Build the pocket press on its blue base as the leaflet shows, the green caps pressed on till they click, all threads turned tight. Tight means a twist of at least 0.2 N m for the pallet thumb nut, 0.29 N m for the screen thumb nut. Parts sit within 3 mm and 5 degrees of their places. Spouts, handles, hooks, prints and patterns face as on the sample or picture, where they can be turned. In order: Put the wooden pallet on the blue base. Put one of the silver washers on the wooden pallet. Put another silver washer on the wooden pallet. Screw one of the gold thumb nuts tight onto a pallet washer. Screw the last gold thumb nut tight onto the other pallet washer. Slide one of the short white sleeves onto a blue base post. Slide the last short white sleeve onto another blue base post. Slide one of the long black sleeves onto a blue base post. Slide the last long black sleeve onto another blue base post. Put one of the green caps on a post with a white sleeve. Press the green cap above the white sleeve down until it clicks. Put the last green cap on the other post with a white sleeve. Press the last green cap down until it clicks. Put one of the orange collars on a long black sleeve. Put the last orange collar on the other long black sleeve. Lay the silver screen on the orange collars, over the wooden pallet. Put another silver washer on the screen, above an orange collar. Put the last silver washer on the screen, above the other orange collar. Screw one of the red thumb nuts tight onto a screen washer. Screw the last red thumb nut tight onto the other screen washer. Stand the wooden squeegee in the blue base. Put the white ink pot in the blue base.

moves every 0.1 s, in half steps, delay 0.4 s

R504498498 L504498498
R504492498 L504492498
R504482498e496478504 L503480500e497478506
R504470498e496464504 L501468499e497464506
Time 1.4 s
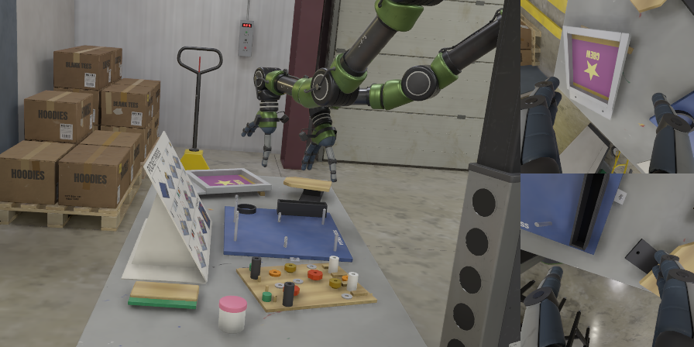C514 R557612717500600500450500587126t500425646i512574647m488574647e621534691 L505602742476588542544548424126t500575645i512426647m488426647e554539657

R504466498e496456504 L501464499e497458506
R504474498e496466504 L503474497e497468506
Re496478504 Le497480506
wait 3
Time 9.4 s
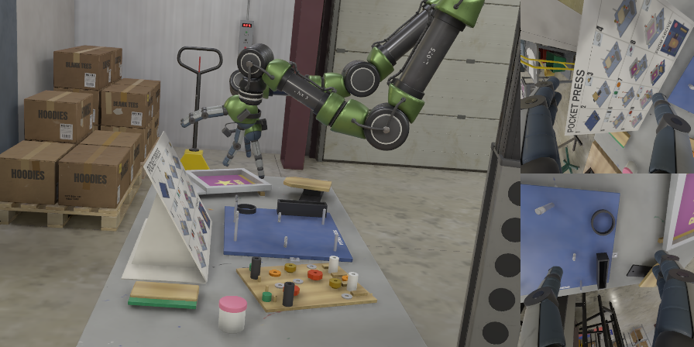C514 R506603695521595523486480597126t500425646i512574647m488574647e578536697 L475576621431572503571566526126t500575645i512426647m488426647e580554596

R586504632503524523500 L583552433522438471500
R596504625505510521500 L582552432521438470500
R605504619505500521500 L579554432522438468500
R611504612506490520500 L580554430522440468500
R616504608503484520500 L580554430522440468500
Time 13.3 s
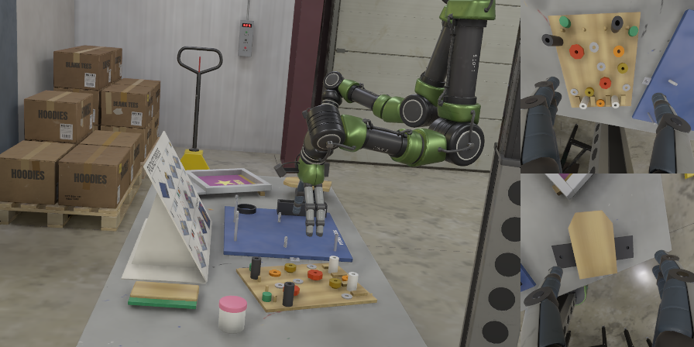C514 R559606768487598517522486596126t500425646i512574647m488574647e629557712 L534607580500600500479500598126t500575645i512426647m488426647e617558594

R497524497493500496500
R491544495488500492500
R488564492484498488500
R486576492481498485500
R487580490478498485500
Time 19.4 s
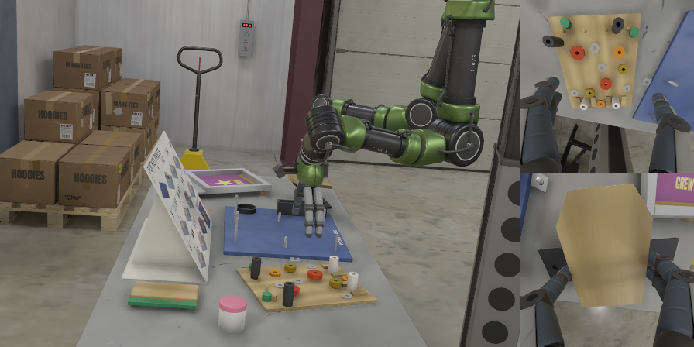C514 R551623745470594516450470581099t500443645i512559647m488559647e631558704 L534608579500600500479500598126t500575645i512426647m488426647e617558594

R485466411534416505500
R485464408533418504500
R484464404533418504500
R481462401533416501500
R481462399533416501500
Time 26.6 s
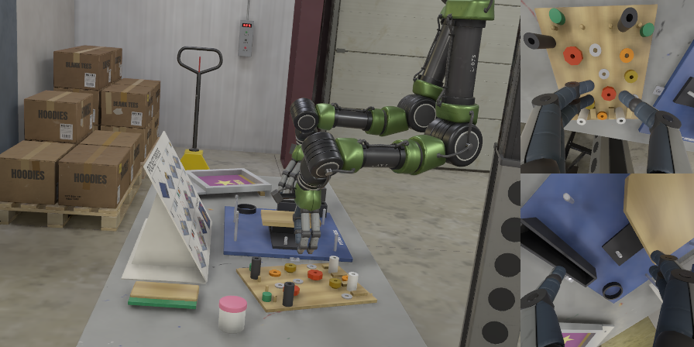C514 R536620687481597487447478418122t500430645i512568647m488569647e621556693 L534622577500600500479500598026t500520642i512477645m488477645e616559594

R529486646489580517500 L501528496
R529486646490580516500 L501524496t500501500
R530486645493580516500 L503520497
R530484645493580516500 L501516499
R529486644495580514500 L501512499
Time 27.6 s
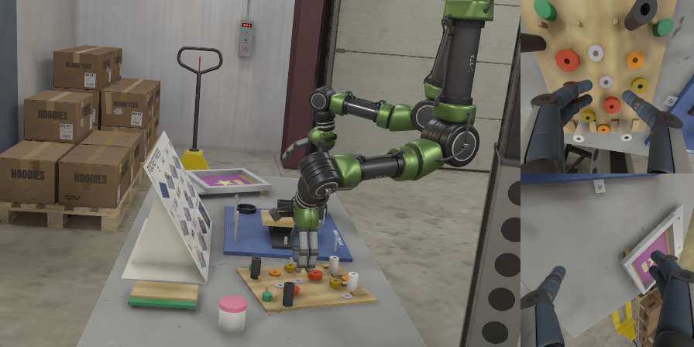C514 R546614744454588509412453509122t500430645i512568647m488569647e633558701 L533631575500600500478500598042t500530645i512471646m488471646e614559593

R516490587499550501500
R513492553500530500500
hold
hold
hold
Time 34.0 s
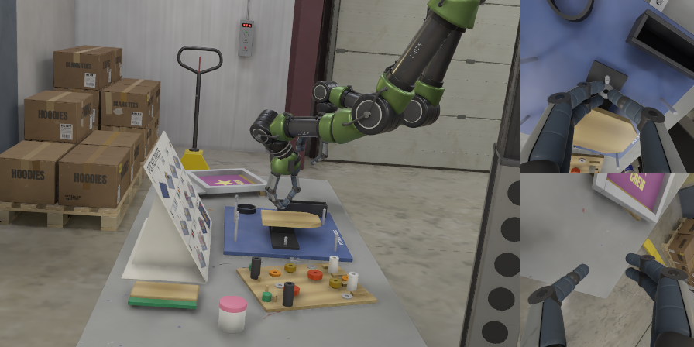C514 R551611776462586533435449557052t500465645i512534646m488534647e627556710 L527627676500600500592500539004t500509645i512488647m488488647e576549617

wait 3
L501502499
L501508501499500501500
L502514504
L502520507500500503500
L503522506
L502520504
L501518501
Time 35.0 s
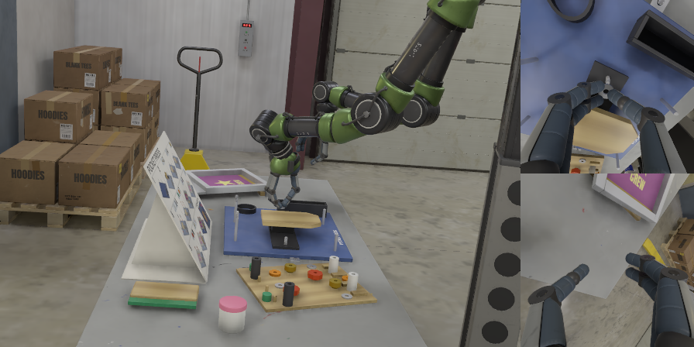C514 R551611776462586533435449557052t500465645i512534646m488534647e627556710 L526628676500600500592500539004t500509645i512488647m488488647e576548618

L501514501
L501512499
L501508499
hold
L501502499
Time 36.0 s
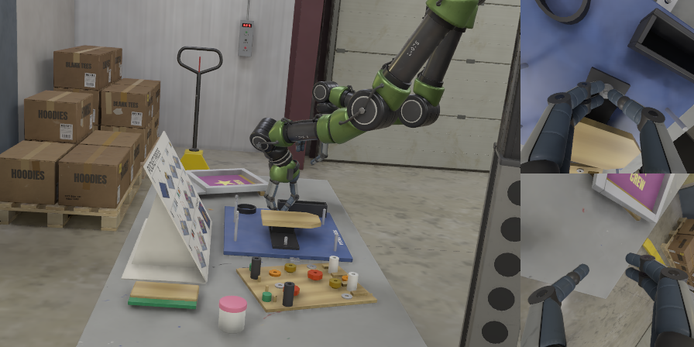C514 R551611776462586533435449557052t500465645i512534646m488534647e627556710 L526634678499600500592501539004t500509645i512488647m488488647e574547620

Lt500513501i500490500m500490500
L501494499t500520501i500484500m500483500
L501494499t500518501i500484501
L501490496501502501500i500490500
L501476490504504507500
L501458479510510513500
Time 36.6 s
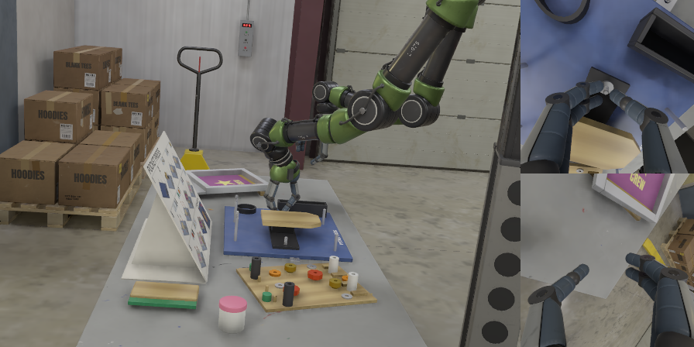C514 R551611776462586533435449557052t500465645i512534646m488534647e627556710 L526633678499600500592501539015t500516645i512484646m488484646e574547620

L502444458517522522500
L504440432522536532500
L505448405522550541500
L505460388517560546500
L503472375507568551500
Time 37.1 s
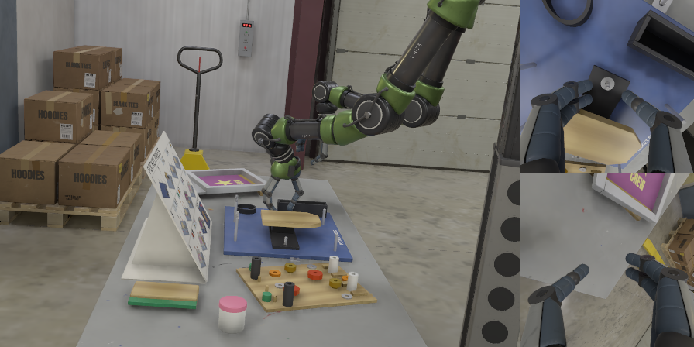C514 R551611776462586533435449557052t500465645i512534646m488534647e627556710 L526629676495600503593503536042t500530646i512471647m488471646e577549617

L503482370497570552500
L503488367487570551500
L503496364477568550500
L503504364467568546500
L501512363457566542500
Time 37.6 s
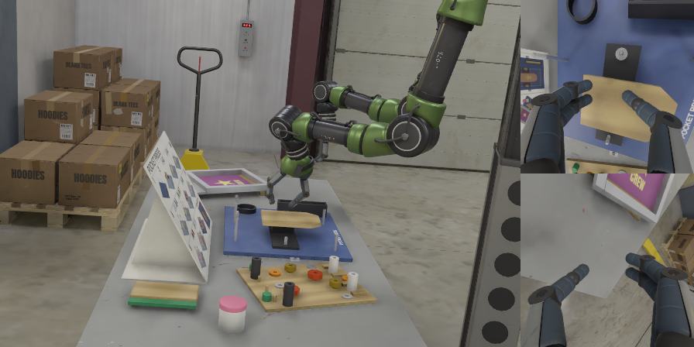C514 R552611776462586533435449557052t500465645i512534646m488534647e627556710 L526621658472594521596528504042t500530646i512471647m488471646e595557601

L500518364450566535500
L500522364444564530500
L498524366440564520500
L498524366438564513500
L497524367438564501500
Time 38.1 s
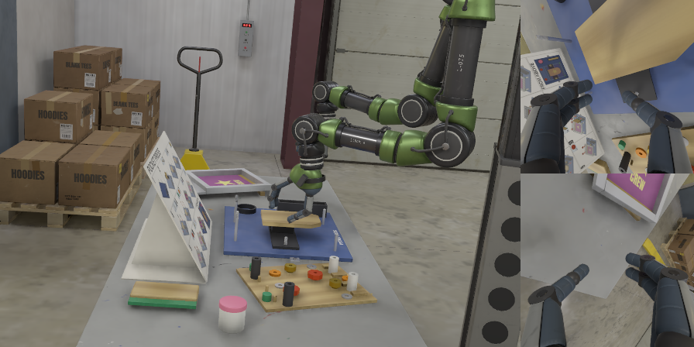C514 R551611776462586533435449557052t500465645i512534646m488534647e627556710 L525621632454586523574551456042t500530646i512471646m488471646e614559589

L497524367439564494500
R501498499 L496524369442564483500
L496524369446566476500
L493522371454568467500
L493522374464568460500
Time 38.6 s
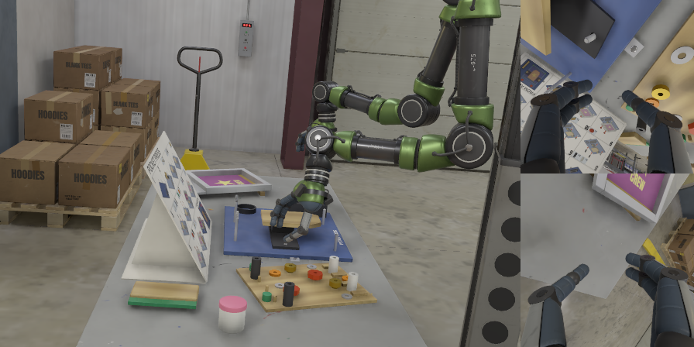C514 R551611776462586533435449557052t500465645i512534646m488534647e627556710 L524625606453587511540533414042t500530646i512471646m488471646e624558586

L492520379473566453500
L493520388485562449500
L492516410492550454500
L496510435499536463500
L498506462501522476500
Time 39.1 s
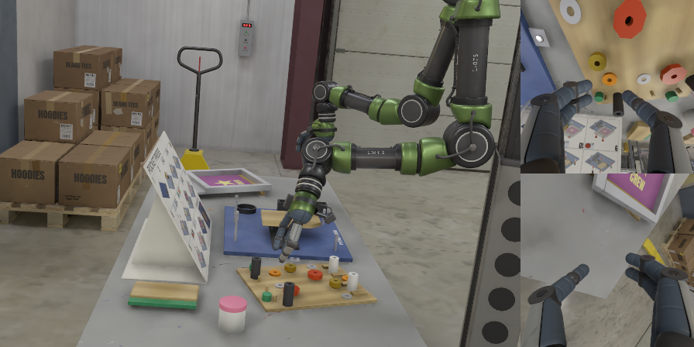C514 R551611776462586533435449557052t500465645i512534646m488534647e627556710 L523630582473596500499500400042t500530646i512471646m488471646e624558589

hold
hold
hold
hold
hold
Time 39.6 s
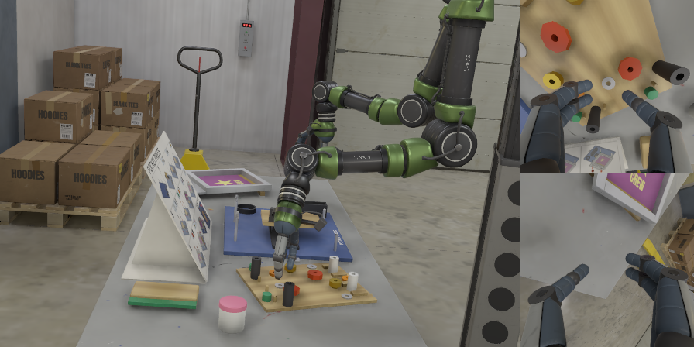C514 R551611776462586533435449557052t500465645i512534646m488534647e627556710 L523633567499600501471500404042t500530646i512471646m488471646e613559592

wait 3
L503500500
hold
hold
L501510501t500495500i500505500m500505500
L500520500
L500528500t500495500i500505500
L500528500t500495500i500505500m500505500
L500526500t500495500i500505500m500505500
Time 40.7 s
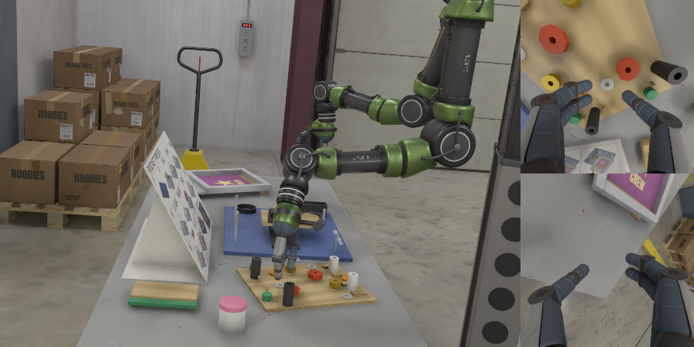C514 R551611776462586533435449557052t500465645i512534646m488534647e627556710 L523633567500600500470500405042t500530646i512471646m488471646e612559591

L500522500t500495500i500505500m500505500
L501518499t500495500i500505500m500505500
L501512499t500495500i500505500m500505500
L503508500t500495500i500505500m500505500
Lt500495500i500505500m500505500
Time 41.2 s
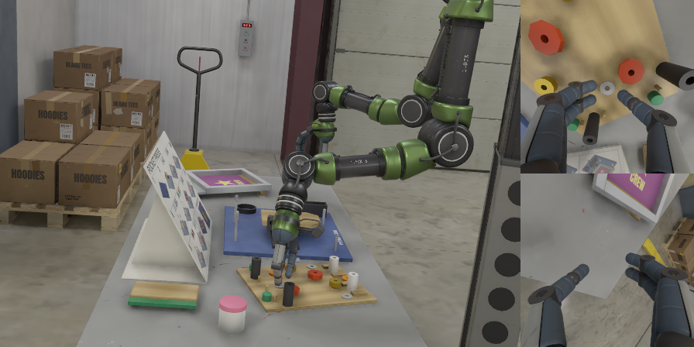C514 R551611776462586533435449557052t500465645i512534646m488534647e627556710 L523638567500600500470500405028t500523646i512478646m488478646e611559591

Lt500495500i500505500m500505500
Lt500495500i500505500m500505500
L503500500499500499500t500495500i500505500m500505500
Lt500495500i500501500m500505500
L501502499t500494500m500500499
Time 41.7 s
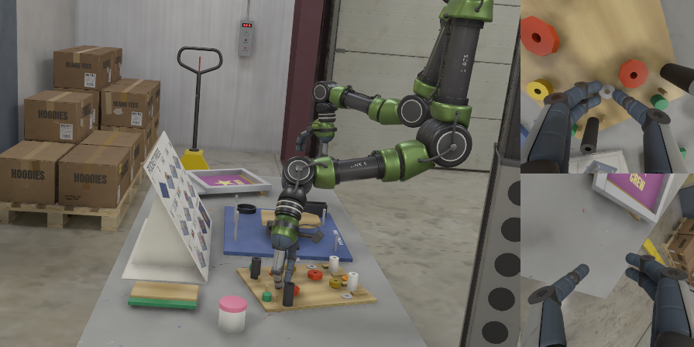C514 R551611776462586533435449557052t500465645i512534646m488534647e627556710 L523640567500600500470500405014t500516646i512485647m488485647e610559591

Lt500497499i500502499m500502499
Lt500497498i500505498m500505498
Lt500495497i500507498m500507498
L503502500
L501494501t500495498
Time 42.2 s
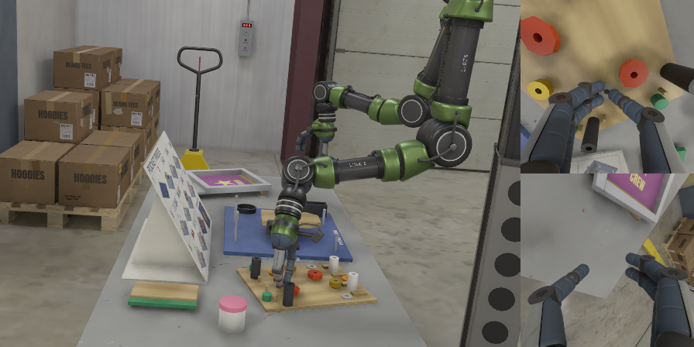C514 R551611776462586533435449557052t500465645i512534646m488534647e627556710 L523640567500600500470500405005t500510646i512488647m488488647e610559591

L503488508
L504474531
L506464561
L506460597
L510462626
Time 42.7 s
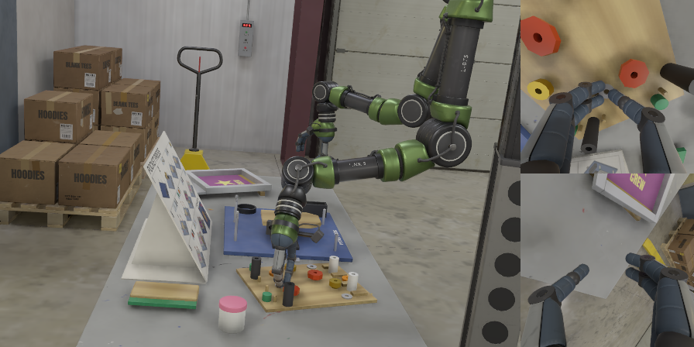C514 R551611776462586533435449557052t500465645i512534646m488534647e627556710 L523640567500600500470500405004t500510645i512489647m488489647e610559591

L510468643
L512474650
L512478653
L511480654
L511480654
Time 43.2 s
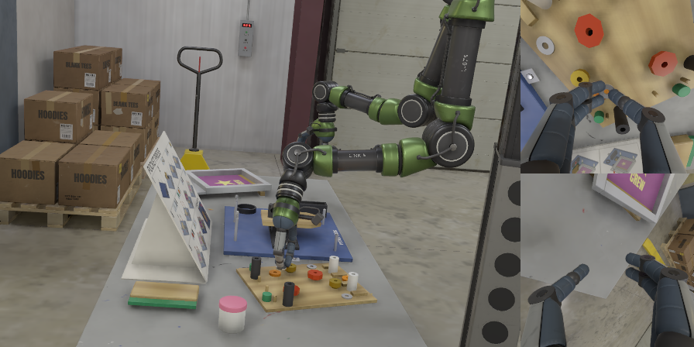C514 R551611776462586533435449557052t500465645i512534646m488534647e627556710 L523633583500600499470499405004t500510646i512489647m488489647e612559591

L509480647
L510484623
L508486596
L507492559
hold
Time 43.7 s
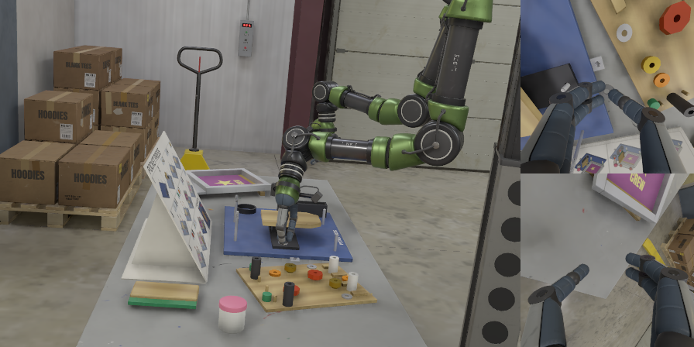C514 R551611776462586533435449557052t500465645i512534646m488534647e627556710 L525629612500600499470499405004t500510646i512489647m488489647e608559592

L502498510
hold
hold
hold
L503502497
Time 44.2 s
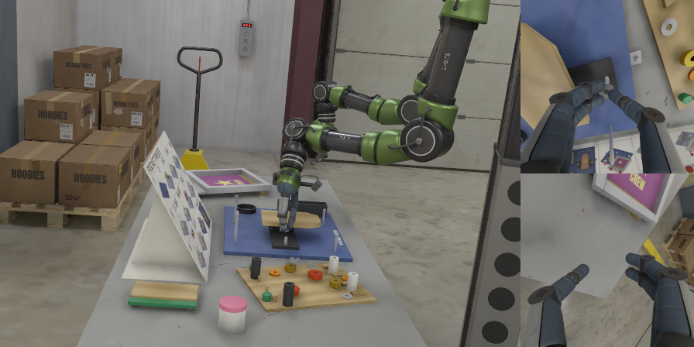C514 R551611776462586533435449557052t500465645i512534646m488534647e627556710 L527627627500600499470499405004t500510646i512489647m488489647e602558596

L506506497501500501500
L508514494
L511518494
L510520496
L507518496
L504518498
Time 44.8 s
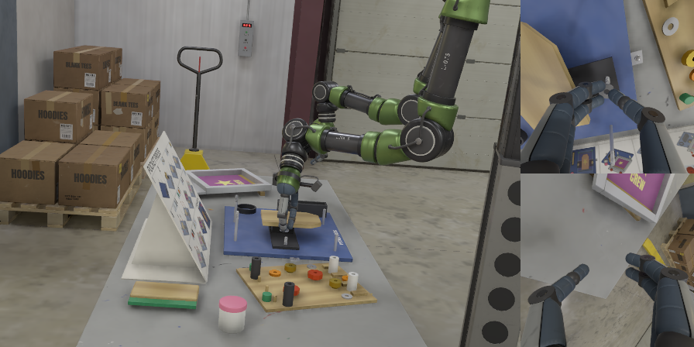C514 R551611776462586533435449557052t500465645i512534646m488534647e627556710 L527628627500600500470500405004t500510646i512489647m488489647e602558596

L503516497
L501512499
L501508499
hold
hold
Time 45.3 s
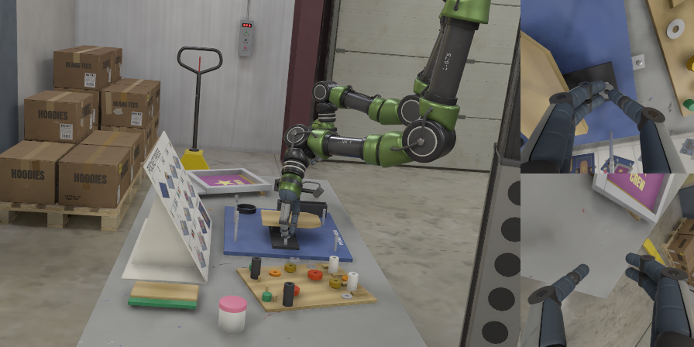C514 R551611776462586533435449557052t500465645i512534646m488534647e627556710 L528632627500600500470500405004t500510646i512489647m488489647e603558596

hold
Li500505498m500505498
L501498499t500500499i500500499m500500499
L501496499t500509500i500492500m500492500
Lt500515500i500486500m500486500
L501496499t500515500i500487500
L501494496t500509500m500491500
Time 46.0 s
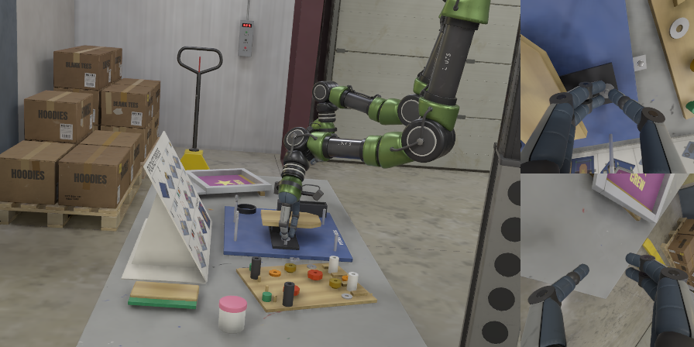C514 R551611776462586533435449557052t500465645i512534646m488534647e627556710 L528633627500600500470500405004t500510645i512489647m488489647e603558596

L503486486500498500500
L504480470500496500500
L504478440500492500500
L506482409500488500500
L506492384500484500500
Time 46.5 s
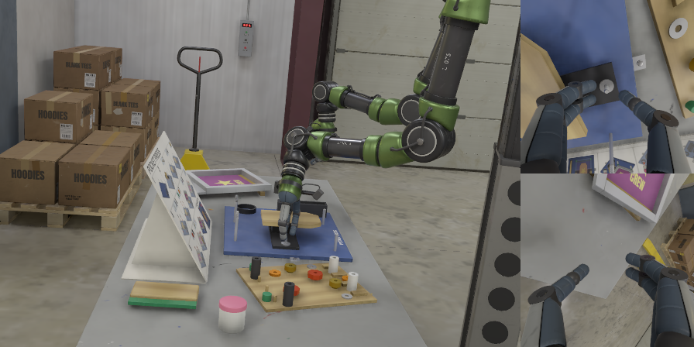C514 R551611776462586533435449557052t500465645i512534646m488534647e627556710 L528633627500600500470500405033t500526645i512476647m488476647e603558596

L507502368500482500500
L507510365499482501500
L508516370499484501500
L507514391499486501500
L505512416499490501500
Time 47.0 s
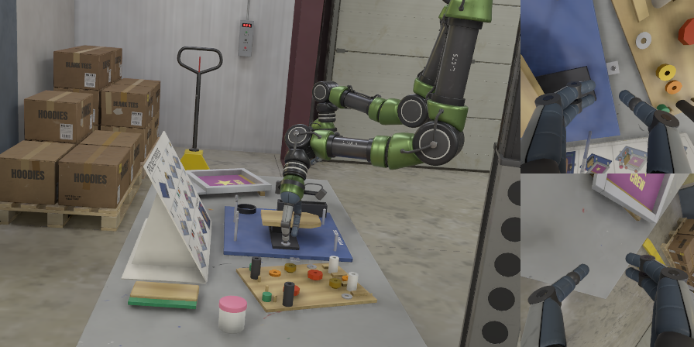C514 R551611776462586533435449557052t500465645i512534646m488534647e627556710 L528630613500600501477501403034t500526645i512475647m488475647e608559592

L505506449
L504502473499496501500
hold
hold
hold
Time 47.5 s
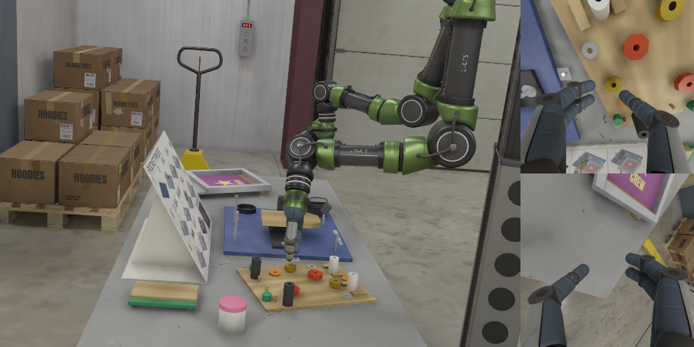C514 R551611776462586533435449557052t500465645i512534646m488534647e627556710 L529632591500600501486501401034t500526645i512475647m488475647e614559590

hold
L501510499
L501520499
L501528499499500499500
L501528499
L500526500
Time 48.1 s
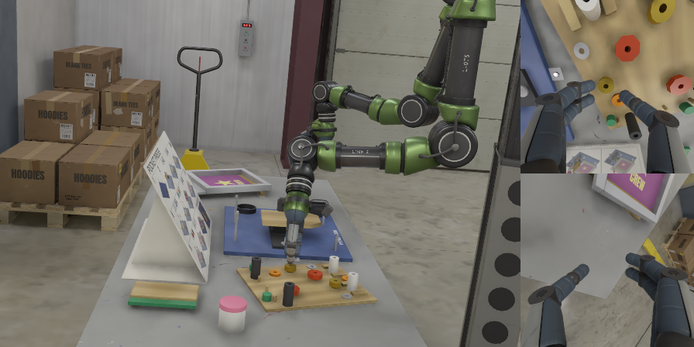C514 R551611776462586533435449557052t500465645i512534646m488534647e627556710 L529632589499600500488500401034t500526645i512475647m488475647e615559590

L500522500
L501518499
L501514499
hold
hold
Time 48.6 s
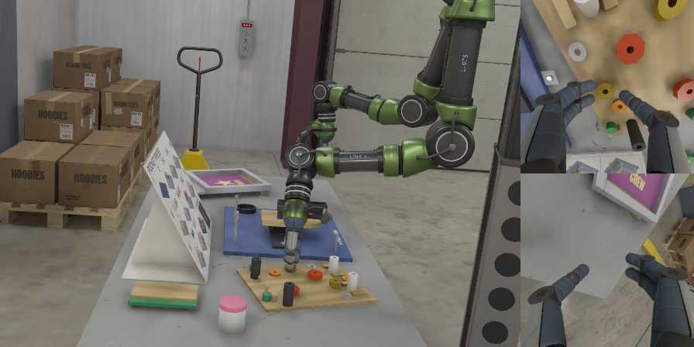C514 R551611776462586533435449557052t500465645i512534646m488534647e627556710 L529637589500600500487500401034t500526645i512475647m488475647e614559591

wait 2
Lt500495500i500505500m500506500
hold
Li500505500
Lt500495500i500505500m500506500
Lt500495500i500505500m500506500
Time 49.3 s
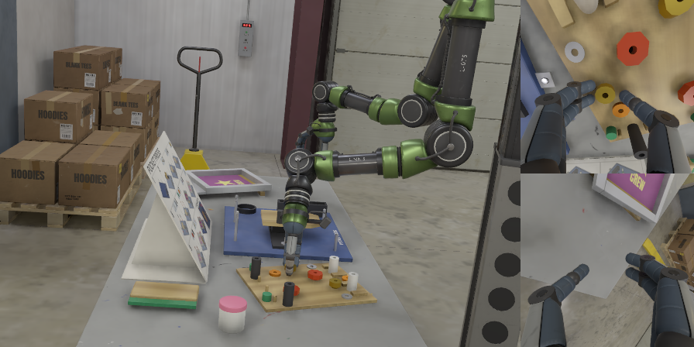C514 R551611776462586533435449557052t500465645i512534646m488534647e627556710 L529640589500600500488500401034t500526645i512475647m488475647e613559591

Lt500498500i500505500m500506500
Lt500498499i500502499m500502499
Lt500494498i500505498m500504498
Lt500489496i500507497m500506497
Lt500488496i500508497m500508497
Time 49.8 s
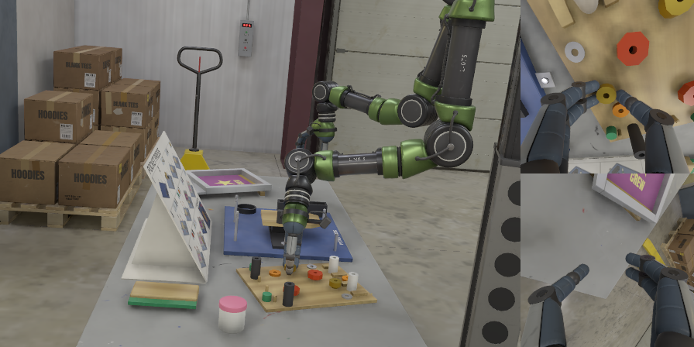C514 R551611776462586533435449557052t500465645i512534646m488534647e627556710 L529640589500600500487500401021t500520646i512481647m488482647e613559591

Li500509497
hold
Lm500508497
hold
hold
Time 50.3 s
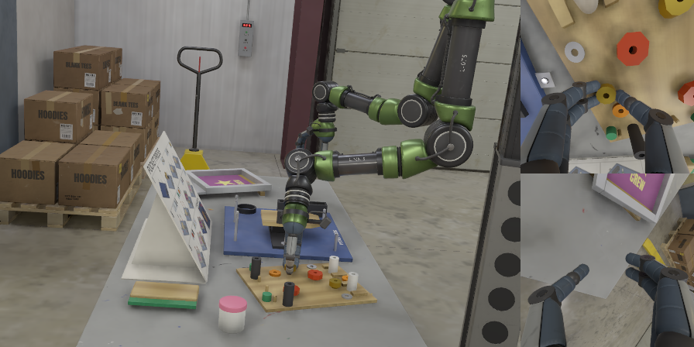C514 R551611776462586533435449557052t500465645i512534646m488534647e627556710 L529640589500600500487500401019t500518645i512482647m488484647e613559591

L501492501
L502484507500504500500
L501472531500512500500
L498464557501522499500
L496456591501534499500
L494454616500546500500
L495452633501552501500
L495452642500554500500
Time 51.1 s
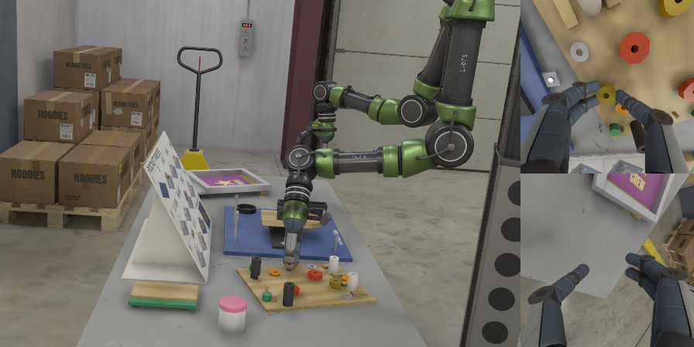C514 R551611776462586533435449557052t500465645i512534646m488534647e627556710 L529637591500600499484499401019t500518645i512482647m488484646e613559591

L495454644503556500500
L495456644501556499500
L495464644501556499500
L493472646501556499500
L495484647503558500500
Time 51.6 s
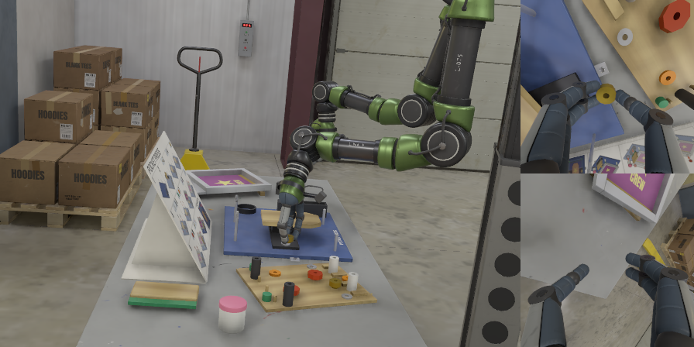C514 R551611776462586533435449557052t500465645i512534646m488534647e627556710 L528629614500600499455499411019t500518645i512482647m488484646e612559590

L495492650503558500500
L495496650503558500500
L493500649501558501500
L493508646501558501500
L495516639501554501500
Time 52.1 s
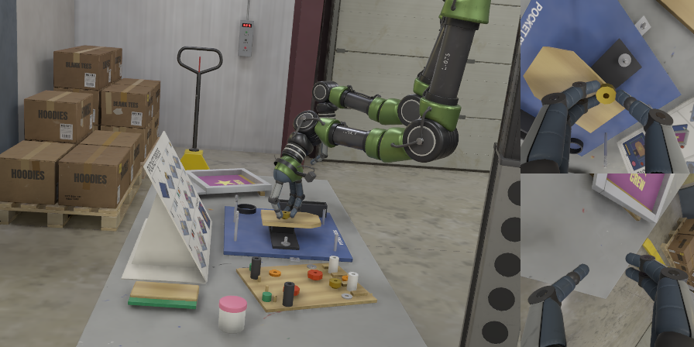C514 R551611776462586533435449557052t500465645i512534646m488534647e627556710 L526623643500600499425500434019t500518645i512482647m488484646e604559596

L497522613501544499500
L499520585501534499500
L500514550
hold
hold
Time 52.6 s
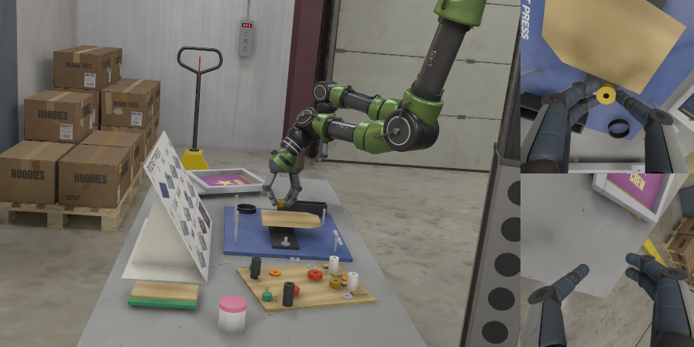C514 R551611776462586533435449557052t500465645i512534646m488534647e627556710 L525625671500600499406499467019t500518645i512482647m488484646e596556609

hold
hold
hold
hold
hold
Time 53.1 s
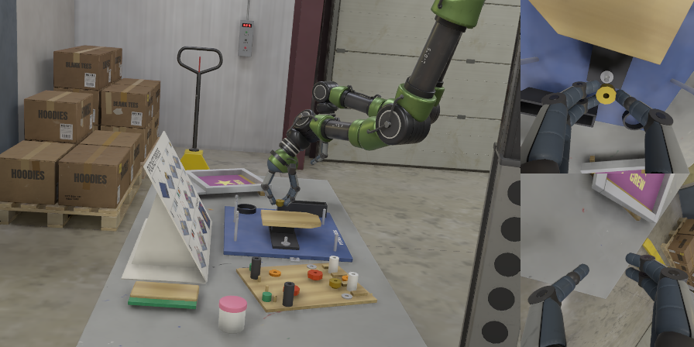C514 R551611776462586533435449557052t500465645i512534646m488534647e627556710 L525627680500600499403500478019t500518645i512482647m488484646e592554616

hold
L501498496
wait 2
L501502496
L503508491
L504514487
L504520484499500499500
L504522487
L504524490
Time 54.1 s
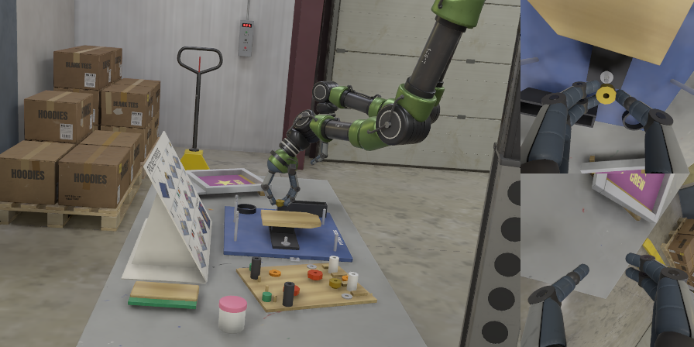C514 R551611776462586533435449557052t500465645i512534646m488534647e627556710 L525627680500600500403500478019t500518645i512482647m488484646e592554615

L503522494
L503524494
L501520496
L501514499
L501508499
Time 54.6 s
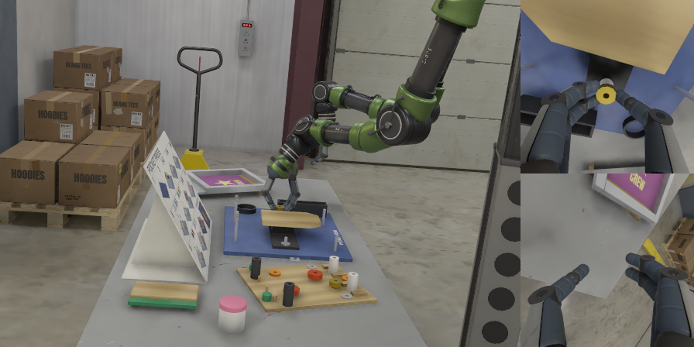C514 R551611776462586533435449557052t500465645i512534646m488534647e627556710 L525631678501600499403501478019t500518645i512482647m488484646e592554615

hold
hold
hold
L510500498501502501500t500495499i500505499m500504499
L520500502503502503500t500501500i500501500m500501500
